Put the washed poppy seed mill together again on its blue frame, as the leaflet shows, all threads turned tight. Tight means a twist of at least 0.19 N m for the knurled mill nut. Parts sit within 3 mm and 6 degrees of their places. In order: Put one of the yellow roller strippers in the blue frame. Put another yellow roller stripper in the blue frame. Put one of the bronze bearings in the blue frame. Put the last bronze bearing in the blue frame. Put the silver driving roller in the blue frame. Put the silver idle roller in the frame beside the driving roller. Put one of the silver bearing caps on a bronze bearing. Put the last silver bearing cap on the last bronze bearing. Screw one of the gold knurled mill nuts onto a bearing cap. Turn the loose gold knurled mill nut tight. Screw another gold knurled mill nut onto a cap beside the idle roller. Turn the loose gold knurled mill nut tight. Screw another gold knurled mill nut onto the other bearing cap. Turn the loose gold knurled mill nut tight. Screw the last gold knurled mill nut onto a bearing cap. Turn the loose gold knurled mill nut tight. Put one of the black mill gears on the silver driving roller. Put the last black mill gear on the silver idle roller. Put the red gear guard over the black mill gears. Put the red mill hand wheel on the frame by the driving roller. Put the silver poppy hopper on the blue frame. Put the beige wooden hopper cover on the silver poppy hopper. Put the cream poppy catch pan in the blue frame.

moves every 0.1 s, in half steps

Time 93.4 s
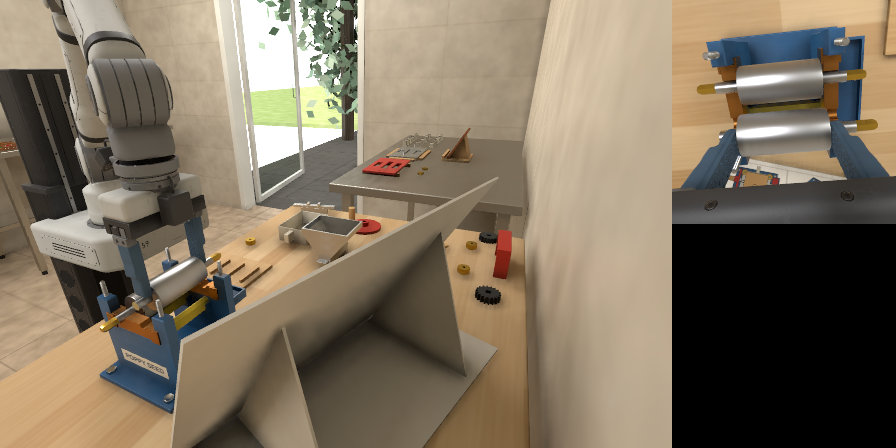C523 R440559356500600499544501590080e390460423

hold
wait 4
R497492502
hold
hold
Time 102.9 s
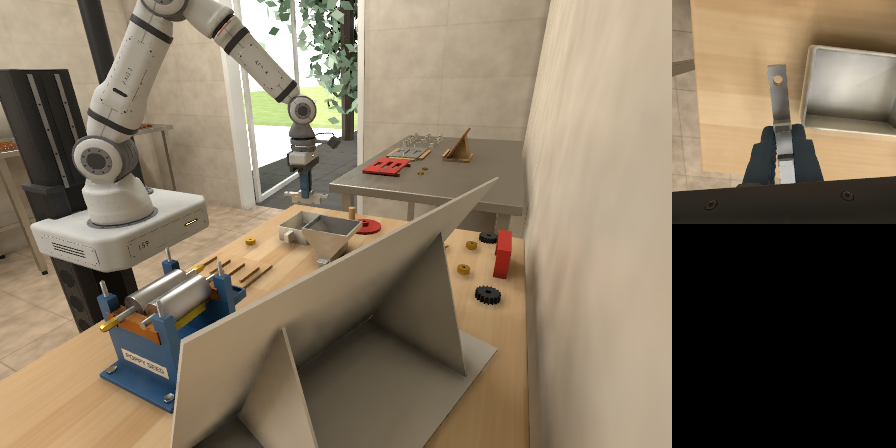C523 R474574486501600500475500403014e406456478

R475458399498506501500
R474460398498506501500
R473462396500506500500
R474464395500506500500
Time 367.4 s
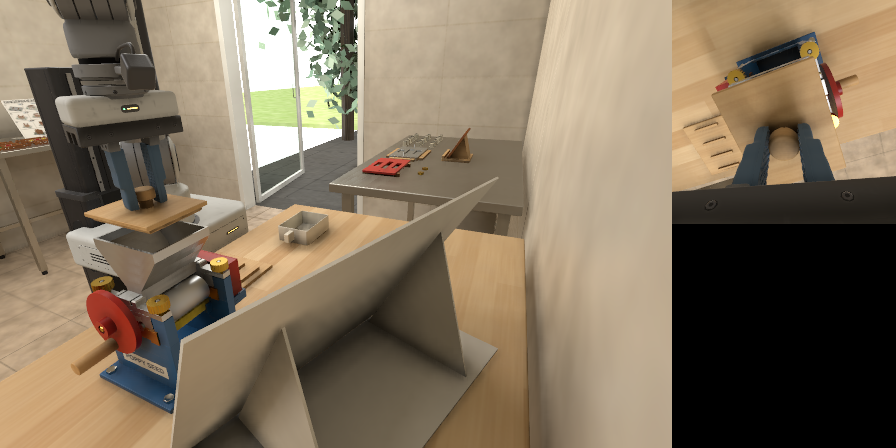C523 R436534358500600502435501424025e398443435

hold
hold
hold
hold
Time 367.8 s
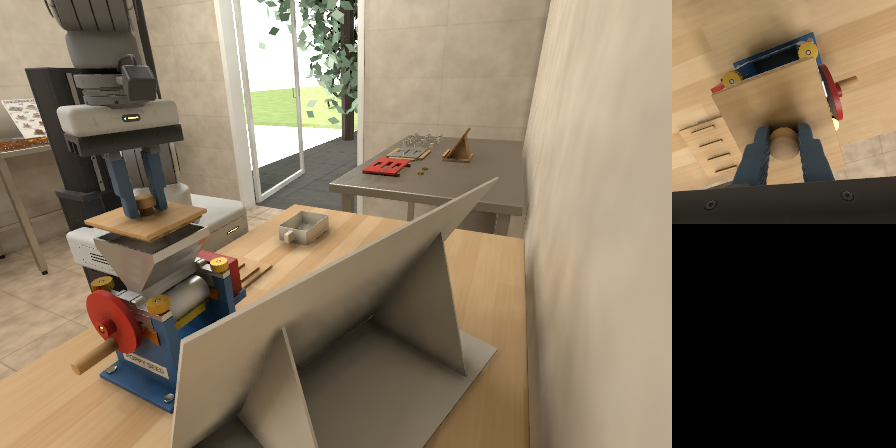C523 R435536358500600501435501424025e398443434

R500508500
R501516502497500499500
R501520502
R501518502
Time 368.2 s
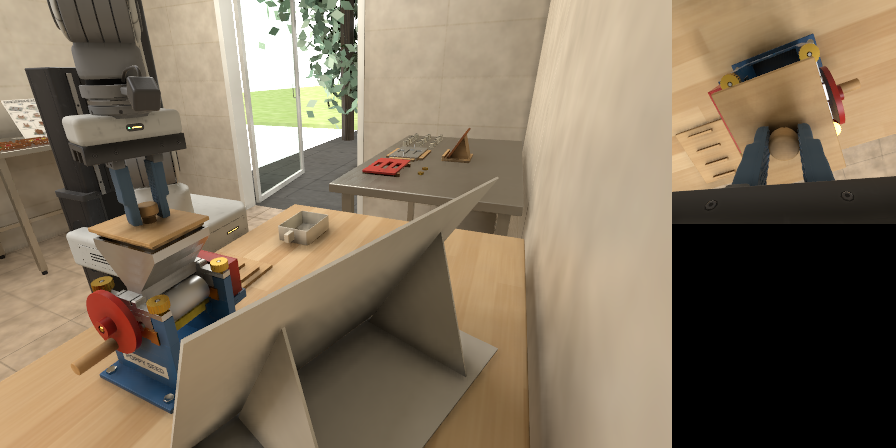C523 R436539358500600500435500424025e398443434

R500516500
R500514500
R500508500
hold
hold
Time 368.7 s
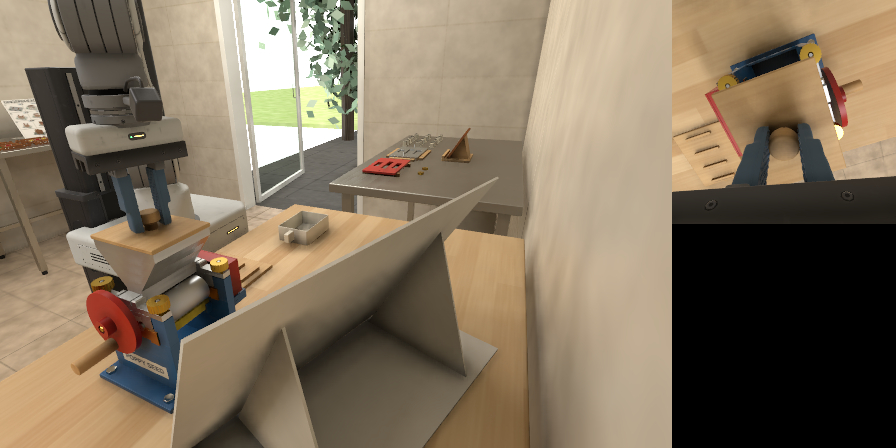C523 R436541358500600500435500424025e399443433

R500504500500500500512
hold
hold
hold
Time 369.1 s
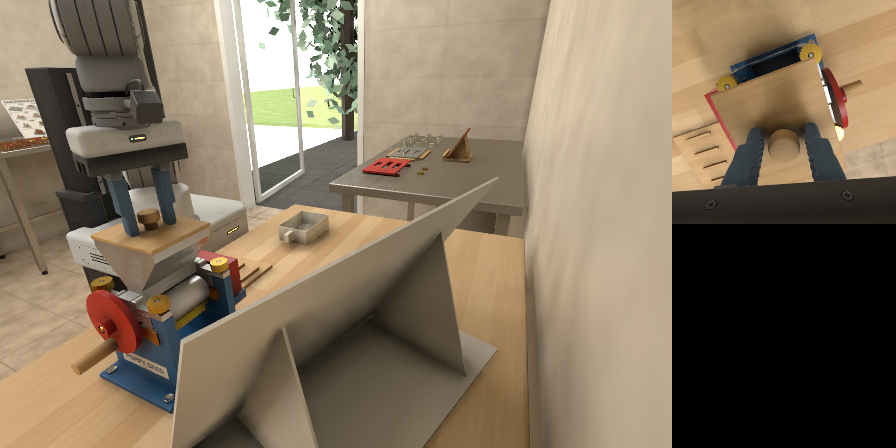C523 R436541358500600500435500424037e399444433

hold
hold
R500486500
R500472500
R500458500
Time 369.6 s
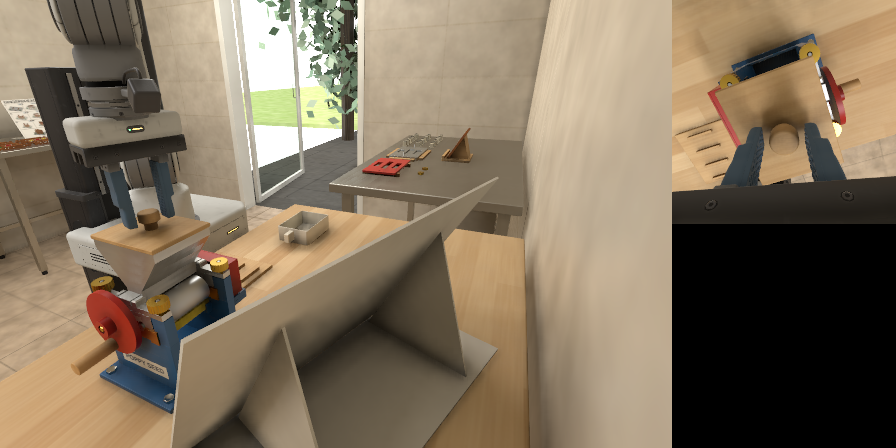C523 R436538358500600500435500424037e399443434

R500452500
R500456500
R500464500
R500480500
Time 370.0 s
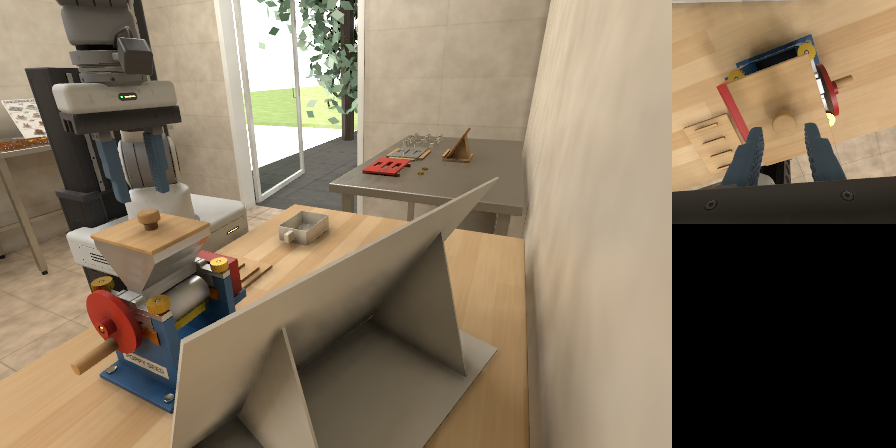C523 R436529358500600500435500424037e397443437

hold
hold
hold
B498500500
B491500500
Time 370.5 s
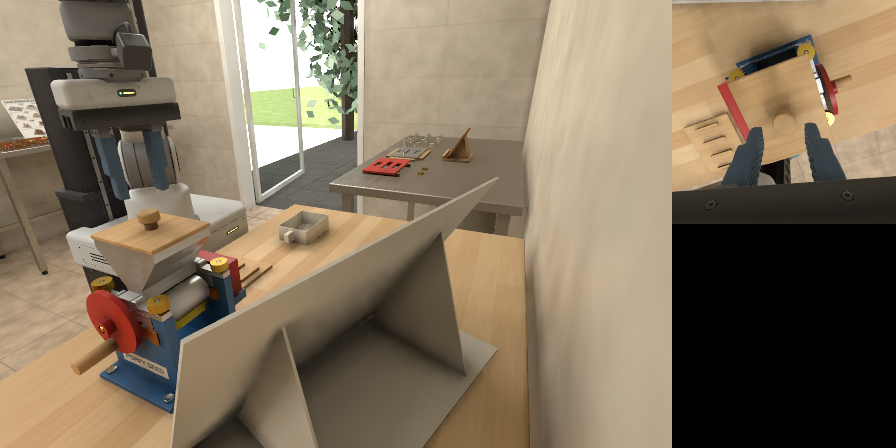C523 R435529358500600500435500424037e397443437

B482500500
B472500500
B463500500
B455500500
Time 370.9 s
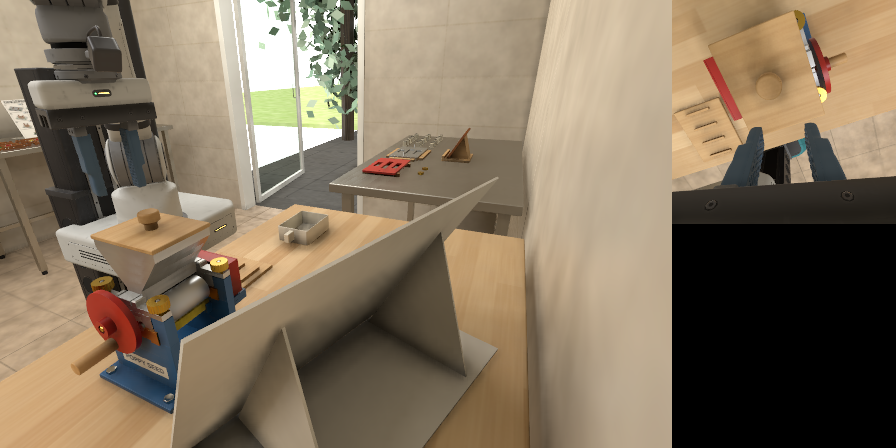C523 R424529363500600500435500424037e387443441

B449500500
B446500500
B444500500
B444500500
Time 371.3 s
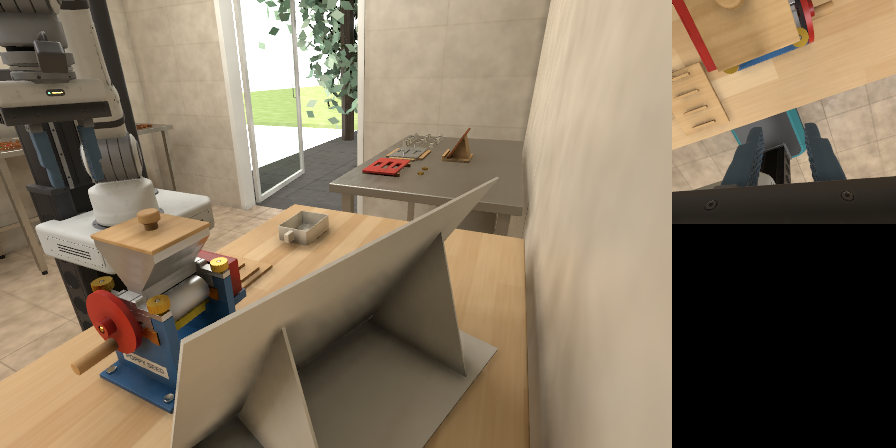C523 R404529372500600500435500424037e368443450

B446500500
B450500500
B456500500
R502500499 B465500500
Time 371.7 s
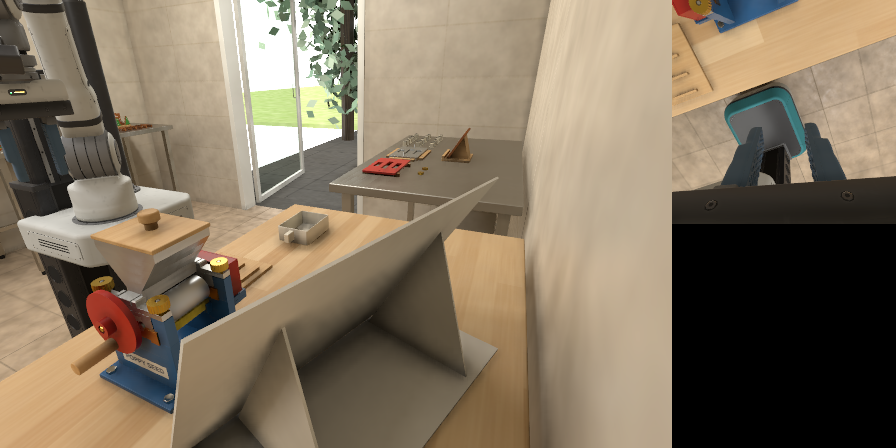C523 R386529380500600500435500424037e349443458

B474500500
B484500500
hold
hold
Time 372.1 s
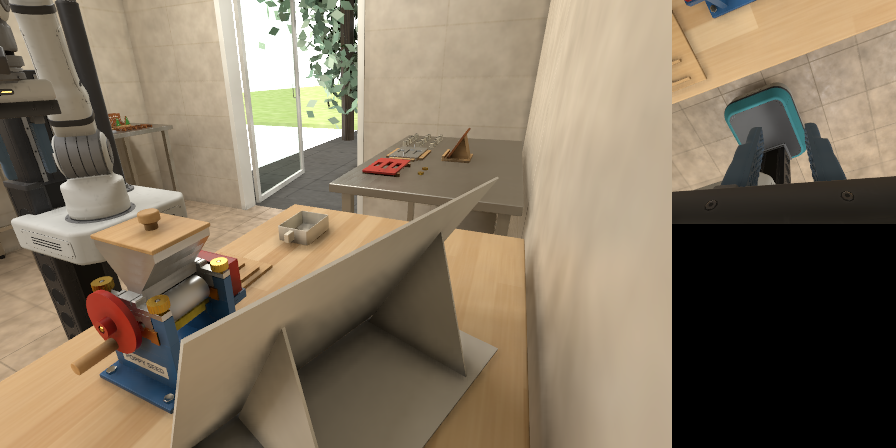C523 R381529382500600500435500424037e343443461

hold
hold
R512508511502498499500
R533518524503492498500
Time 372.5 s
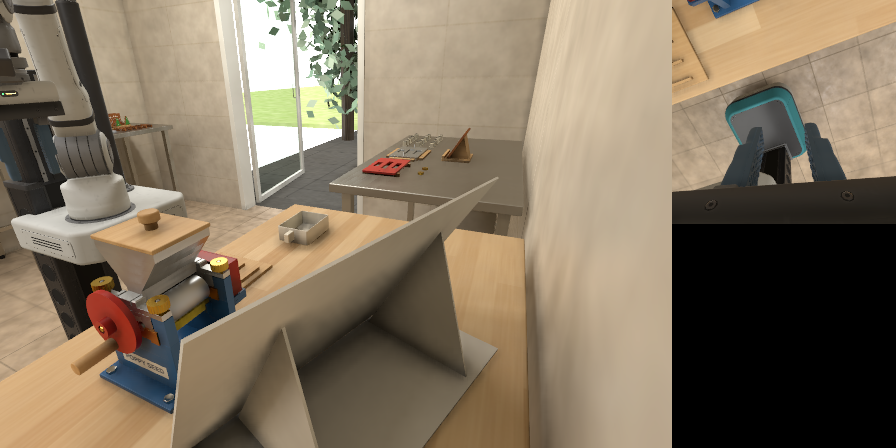C523 R383530383501600501436501423037e343443461

R556530542508478495500
R572536556513464491500
R580542564517450486500
R585544568520444482500
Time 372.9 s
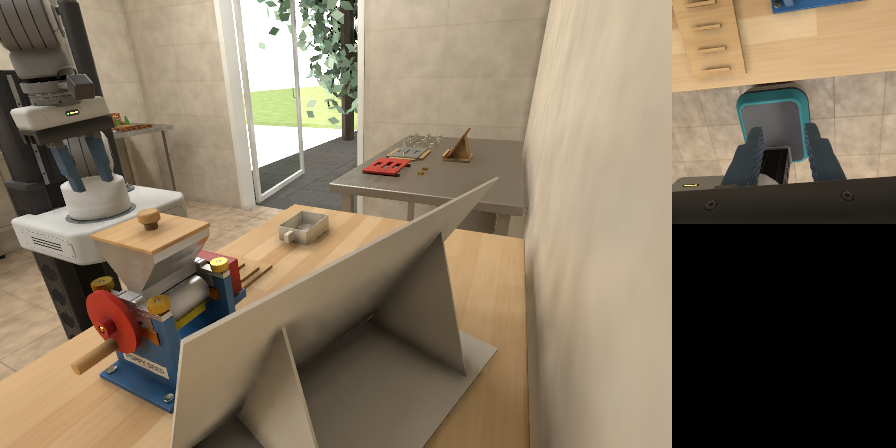C523 R398538394506599511459512409037e347443459

R587544570519440478500
R588546569520440475500
R588546569519442474500
R588544569516444470500
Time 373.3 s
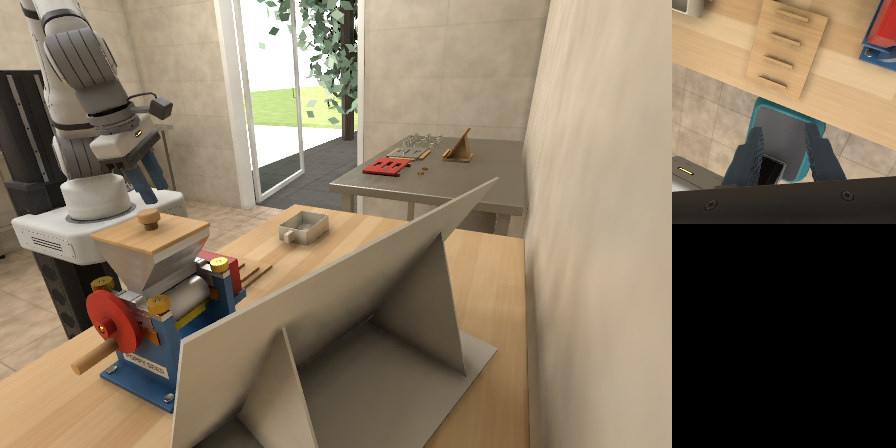C523 R416547408514595527502527404037e355446454

R587544570517444467500
R587544570515444464500
R587546567514446462500
R587546567511446459500
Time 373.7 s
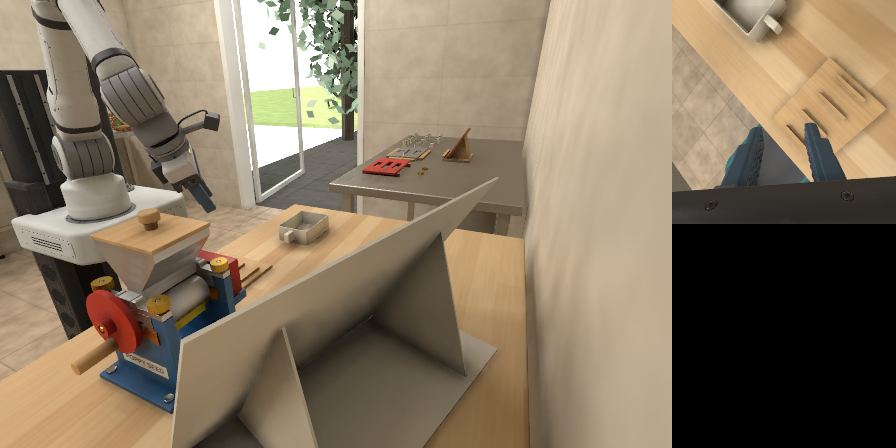C523 R434556421523587543545530416037e365450449

R585548568510448457500
R585548568509450456500
R583550568508452454500
R579552566508456454500
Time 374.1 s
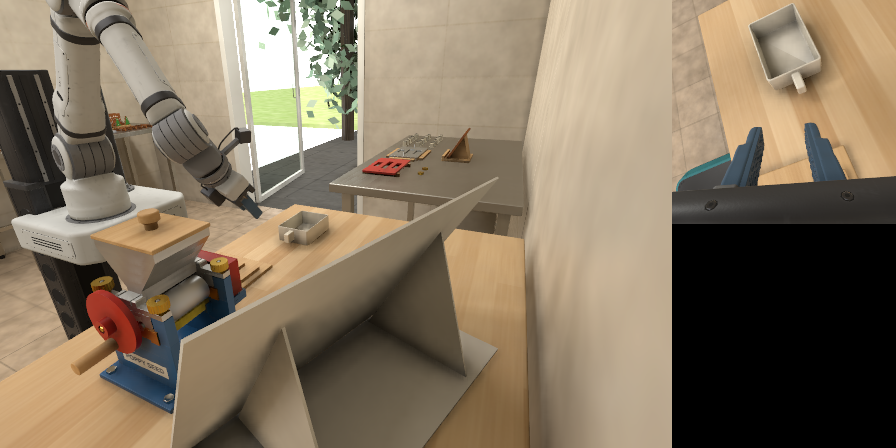C523 R451566435530577557578515439037e378458444

R574558562505464461500
R566560557502474467500
R547554543501486480500
R525544527
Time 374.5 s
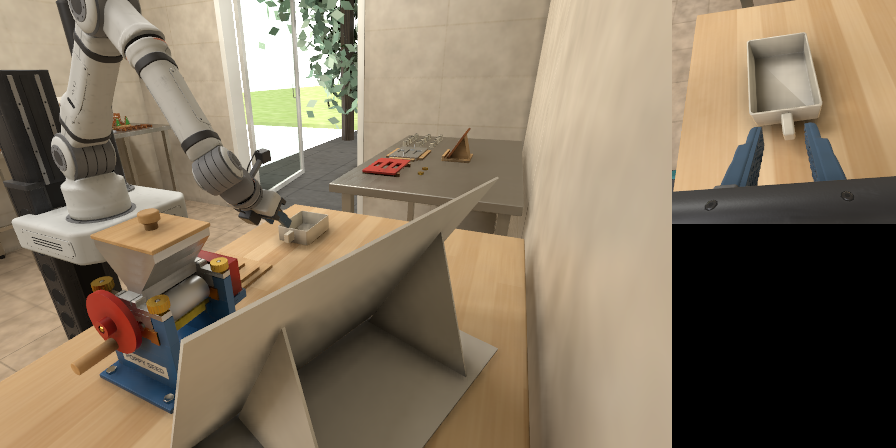C523 R463577445534570563588500453037e391467442

R509524511
R502510503
hold
R500500500
hold
